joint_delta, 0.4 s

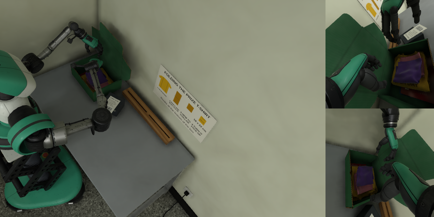R joints 87 19 -85 90 64 -54 24, 526 107 236, 11 3 -99, 63 77 10, 80, tips 15 -1 124, 21 94 126, 4 94 125, -13 95 122, -27 94 107. L joints 50 20 -2 71 54 -90 -54, 617 247 217, 13 -8 -99, -54 83 -14, 48, tips 15 -17 124, 21 -79 125, 4 -80 125, -13 -78 122, -27 -80 109. Torso joints 313. Base. Camera -49 -825 1534, 48 30 -82, 74 -64 19

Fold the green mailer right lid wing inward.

R530552519542486438631504t500498500i500502500m500502500r500502500l500503498 L485492527531484524592487t500494500i500508500m500508500r500508500l499506500 T501 B500500500
